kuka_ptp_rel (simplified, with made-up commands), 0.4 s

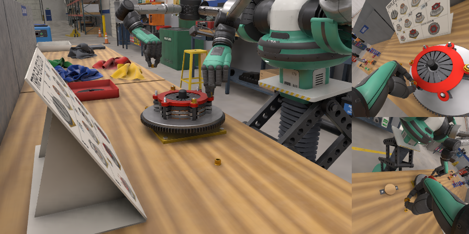R joints 112 61 -104 84 133 -99 -105, 451 -290 161, 0 1 -100, -64 76 1, 1, tips 16 36 124, 16 58 126, 6 46 62, -10 43 56, -22 42 51. L joints 129 15 -116 125 87 -91 148, 376 42 118, -1 -1 -100, -71 -71 1, 1, tips 16 -35 124, 16 -58 126, 7 -44 72, -10 -40 63, -21 -39 57. Torso joints 230. Base. Camera 796 820 342, -35 -88 -32, -93 37 -1

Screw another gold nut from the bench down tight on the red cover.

R: PTP_REL {A1 -0.11, A2 0.03, A3 -0.06, A4 0.07, A5 -0.04, A6 0.12, A7 -0.05}
R: GRIP(0.0)
L: PTP_REL {A1 3.85, A2 16.62, A3 -6.31, A4 12.72, A5 -21.42, A6 21.79, A7 -36.10}
L: GRIP(0.0)
L: SET_thumb({thumb_x 0.5, thumb_y -1.6, thumb_z -0.4})
L: SET_index({index_x 0.3, index_y 0.5, index_z 0.6})
L: SET_middle({middle_x 0.0, middle_y -0.2, middle_z -3.6})
L: SET_ring({ring_x 0.1, ring_y 0.1, ring_z -3.5})
L: SET_little({little_x 0.6, little_y -0.1, little_z -2.4})
SET_torso({t1 1.0})
